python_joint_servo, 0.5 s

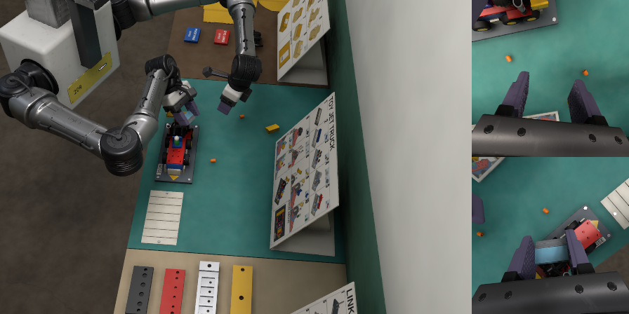R joints 92 9 -89 120 61 -105 113, 421 45 980, 56 -6 -83, -10 -100 0, 41. L joints 108 35 -110 97 119 -87 61, 496 163 980, -30 -3 -95, -8 100 0, 56. Torso joints 251. Base. Camera 1046 -914 2194, -27 57 -78, 88 48 5
right.servo_j([1.607, 0.151, -1.558, 2.096, 1.070, -1.828, 1.973])
right.gripper.move(0.041)
left.servo_j([1.891, 0.607, -1.928, 1.691, 2.084, -1.518, 1.060])
left.gripper.move(0.056)
torso.move(0.251)
base.move(0.000, 0.000, 0.000)

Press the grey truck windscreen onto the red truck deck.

right.servo_j([1.589, 0.271, -1.583, 1.995, 1.489, -1.697, 2.545])
right.gripper.move(0.030)
left.servo_j([1.914, 0.738, -1.957, 1.872, 1.796, -1.385, 0.757])
torso.move(0.248)
